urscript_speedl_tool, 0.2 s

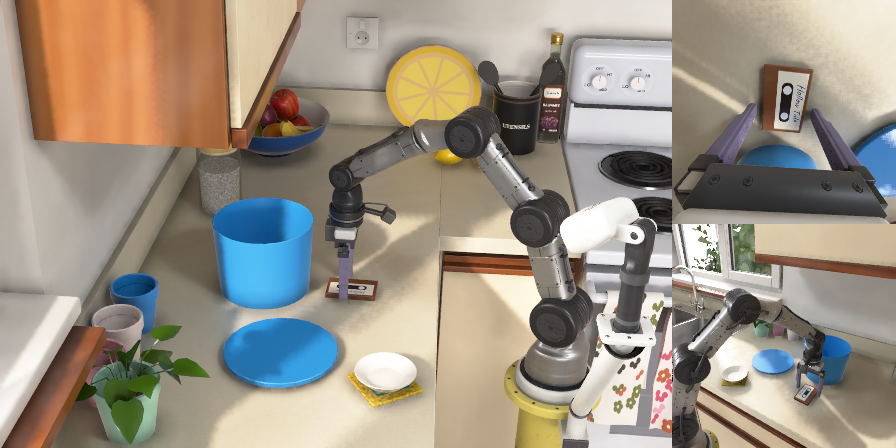R 26 1079 1794, 0 100 0, -12 0 -99, 80. Camera 1101, 0 47 88, 100 -1 0

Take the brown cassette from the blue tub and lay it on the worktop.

speedl(in_tool([-0.001, 0.000, -0.162, 0.00, 0.00, 0.00]), a=5)
rq_move(0)
